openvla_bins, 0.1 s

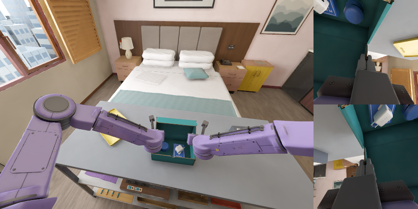R 212 180 675, 14 7 99, -98 -12 15, 6. L -5 160 697, 5 6 100, -100 -4 6, 6. Base. Camera 1551, 0 -77 -64

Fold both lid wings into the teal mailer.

127 134 127 142 130 126 16 127 133 128 142 130 125 16 128 128 128
